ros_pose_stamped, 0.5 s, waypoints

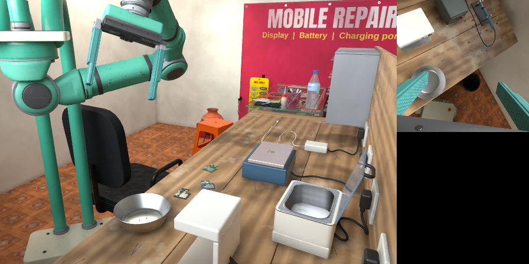R 388 225 369, 36 -26 -90, 8 -95 31, 128. Camera 1073 164 487, -90 31 -32, 33 94 0
pose: {position: {x: 0.3879, y: 0.2248, z: 0.3686}, orientation: {x: 0.971, y: 0.070, z: 0.174, w: 0.148}}
gripper: {position: 0.1280}

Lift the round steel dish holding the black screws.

pose: {position: {x: 0.3762, y: 0.2372, z: 0.3468}, orientation: {x: 0.967, y: 0.083, z: 0.190, w: 0.151}}
gripper: {position: 0.0482}
